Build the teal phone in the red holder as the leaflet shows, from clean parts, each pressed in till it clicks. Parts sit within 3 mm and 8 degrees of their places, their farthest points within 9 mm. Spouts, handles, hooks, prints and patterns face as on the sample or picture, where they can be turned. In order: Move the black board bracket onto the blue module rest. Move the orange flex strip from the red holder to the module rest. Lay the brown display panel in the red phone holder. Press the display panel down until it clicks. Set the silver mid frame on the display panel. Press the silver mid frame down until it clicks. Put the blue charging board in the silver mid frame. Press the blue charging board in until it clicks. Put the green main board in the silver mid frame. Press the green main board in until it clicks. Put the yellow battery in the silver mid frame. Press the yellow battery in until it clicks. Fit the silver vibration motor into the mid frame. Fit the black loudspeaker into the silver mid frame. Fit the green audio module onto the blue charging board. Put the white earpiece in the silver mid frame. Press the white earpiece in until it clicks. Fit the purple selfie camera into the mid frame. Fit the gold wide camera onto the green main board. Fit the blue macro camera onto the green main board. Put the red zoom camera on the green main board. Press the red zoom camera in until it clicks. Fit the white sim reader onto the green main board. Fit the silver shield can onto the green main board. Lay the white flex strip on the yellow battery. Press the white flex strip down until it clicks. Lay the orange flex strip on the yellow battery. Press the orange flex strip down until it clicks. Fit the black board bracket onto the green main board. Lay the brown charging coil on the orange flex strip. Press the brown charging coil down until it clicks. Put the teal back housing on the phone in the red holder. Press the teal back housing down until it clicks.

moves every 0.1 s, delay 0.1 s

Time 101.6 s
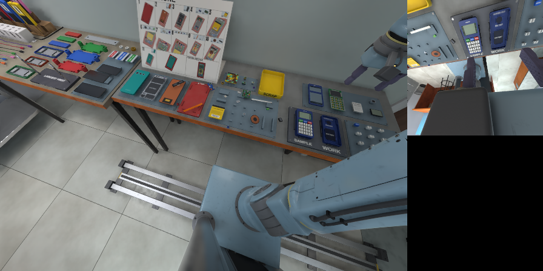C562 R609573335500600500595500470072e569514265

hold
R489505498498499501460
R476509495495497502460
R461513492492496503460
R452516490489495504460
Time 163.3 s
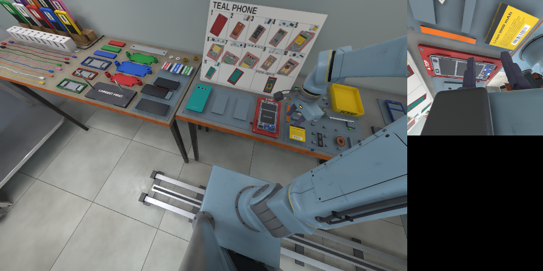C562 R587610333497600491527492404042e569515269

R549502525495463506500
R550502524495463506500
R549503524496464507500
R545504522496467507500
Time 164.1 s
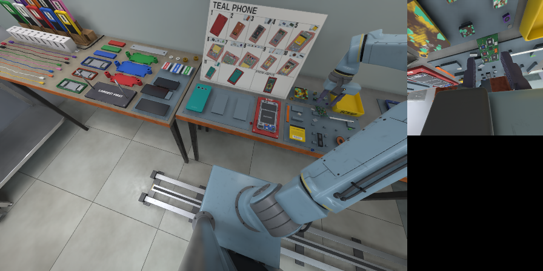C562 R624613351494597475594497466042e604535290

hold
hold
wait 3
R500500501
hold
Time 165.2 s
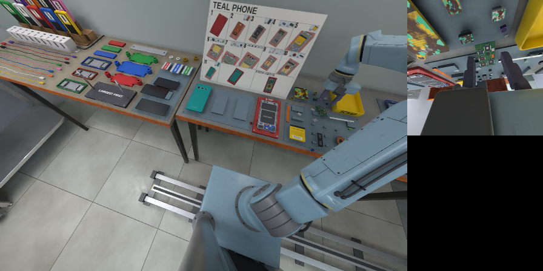C562 R625614352494597475595498470042e606537292

R499510493501500501500
R499509495501500501500
R499508497500500501500
R499507498
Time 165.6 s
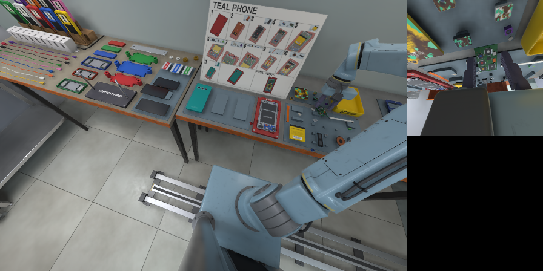C562 R624619350492597476595500470042e607537290

R500505499
R500503499
hold
hold
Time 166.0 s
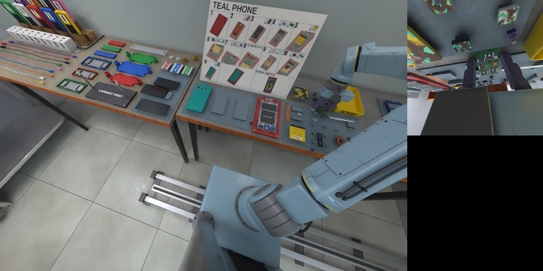C562 R624621349492597476595500470042e607537291

hold
R500500500500500500491
hold
hold
R500500500500500500492
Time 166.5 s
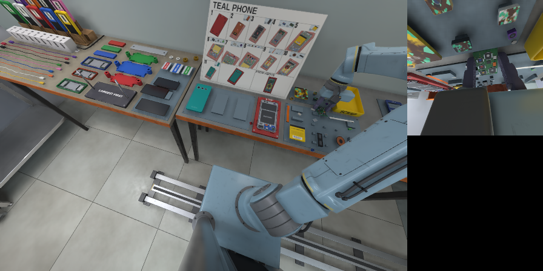C562 R624621349492597476595500470037e607537291

hold
hold
R500500500500500500504
hold
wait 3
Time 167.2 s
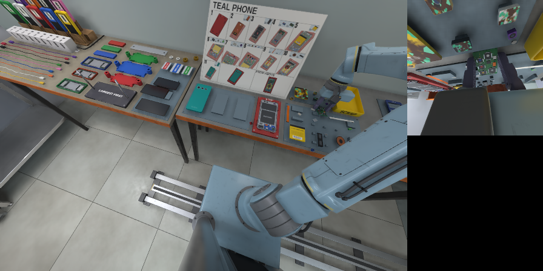C562 R624621349492597476595500470037e607537291

hold
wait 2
R500493500
R499486501500501500500
R493480501501507498500
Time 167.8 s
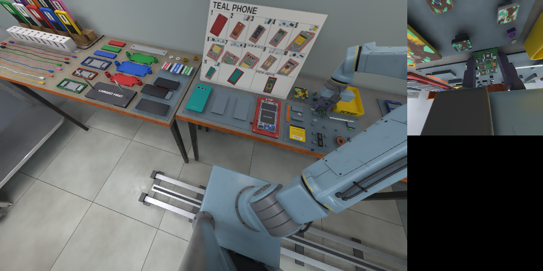C562 R624619349492597475595500470037e607537290

R484479502501515496500
R473483502502523493500
R466491503503530492500
R462496503504534492500e474484493
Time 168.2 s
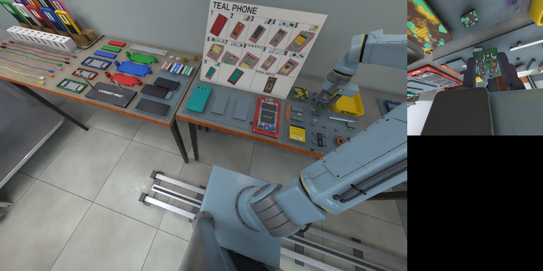C562 R617611350493598479587495450037e600531288

R460498503504536492500e474485494
R459499503504538493500
R459500503504538494500
R460502503504537495500
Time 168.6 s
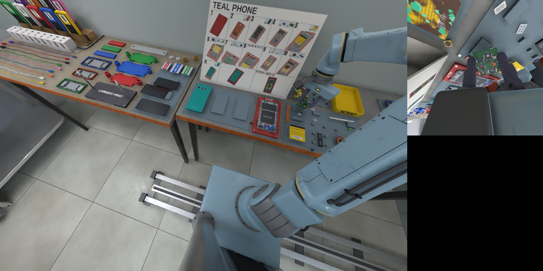C562 R600610351496599488547491412037e587524285

R461502503505536496500
R464502503505533497500
R468503503504530497500
R476506502503523498500
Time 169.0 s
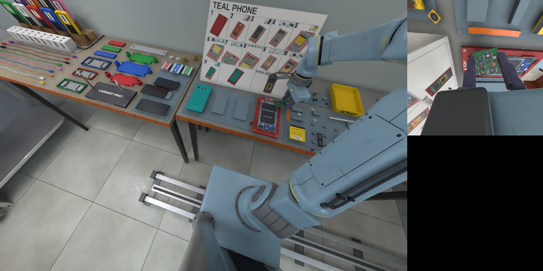C562 R583611352499600497495496400037e576520284

R484507501503515499500
R492505501502508500500
hold
hold
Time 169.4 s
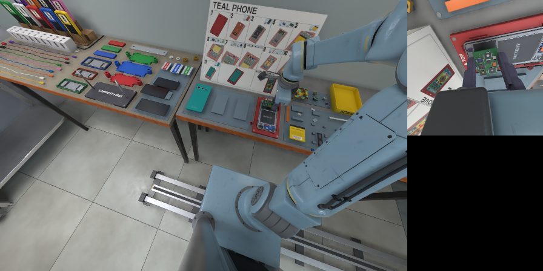C562 R575614353501600501471501404037e571519284

hold
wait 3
R501504499
R501509499499501500500
R501509499
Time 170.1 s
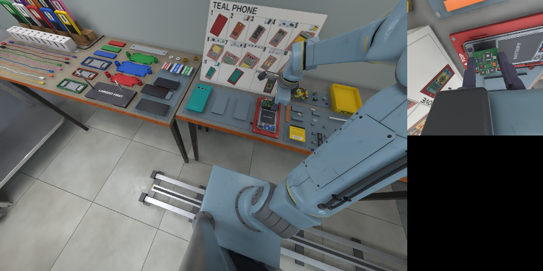C562 R575614353500600501470501405037e571519284

R501507499
R501504499500500501500
hold
hold
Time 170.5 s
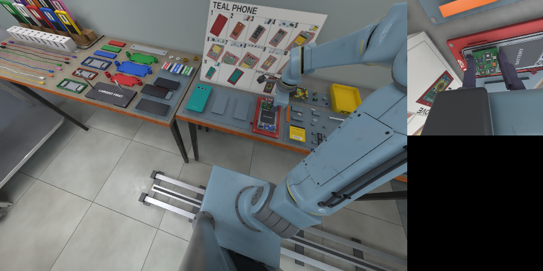C562 R576618352500600500469500405037e572520286

hold
hold
R500501501
hold
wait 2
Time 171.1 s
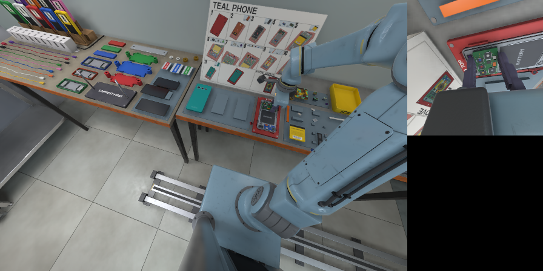C562 R576618352499600500469500405037e573520286

R500500500500500500510
R500500500500500500505
R500499501
hold
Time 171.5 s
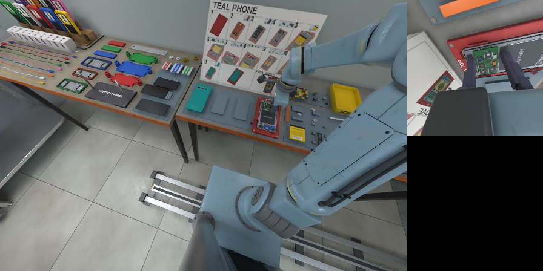C562 R576618352499600500469500405042e573520286

R501500501
hold
hold
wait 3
R500496500
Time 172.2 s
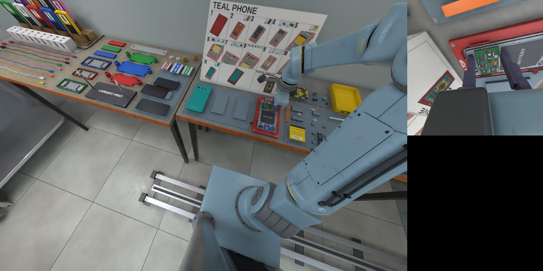C562 R576618353499600500469500405042e573520286

R499493499
R493495494
R488499489
R488501488
